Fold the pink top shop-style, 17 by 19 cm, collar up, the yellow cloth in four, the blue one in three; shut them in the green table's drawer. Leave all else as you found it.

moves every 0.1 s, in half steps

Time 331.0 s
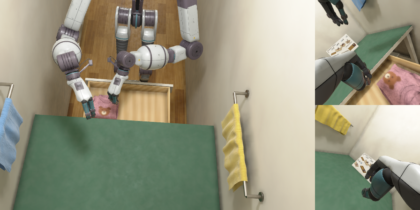C562 R452825407517591461537458417034t521531653i530585655m506585654e405851538 L479880454503598481533517593000t520449651i531435655m506437654e589856536

R498498500t500499500i500501500m500501500 L500496498
R496484490498498500500t500497500i500503500m500503500 L502478488496496502500t500506501i500495501m500494501
R493474482496496498500 L507462476494492502500t500517501i501481502m500481503
R493470478496496498500 L511454470492490502500t500522501i500476500m500477501
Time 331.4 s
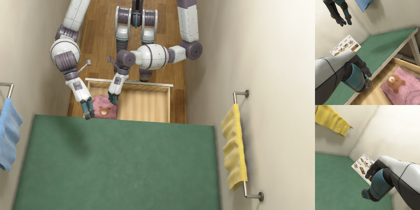C562 R451821404519590460538456419039t521528653i530588655m506588654e404849536 L480874450503597478529521593015t520460653i532424657m506425656e588856535

R493468476496494498500 L511452470492490502500t501518500i499483500m500484499
R495466474494494498500 L511450468492490502500t501510500i498491498m500491498e495490478
R495464474494494496500 L511446468492490502500
R495464474494494496500 L511442466492490502500t500501500
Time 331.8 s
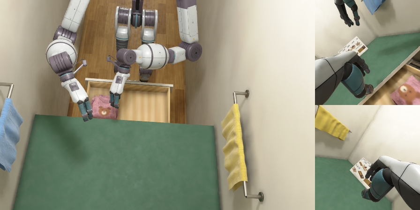C562 R450815399522588458540452422040t521528653i530588655m506588655e403845530 L483865444503596473522526594041t521473653i530411655m506412654e587854531

R497460472494494498500 L513438465490488502500
R499458470494494498500 L516434463488488502500t501499501i500501500
R499456468492492496500 L516432463488488502500e489486470
R501456466492492496500 L516426461488486504500e487482463
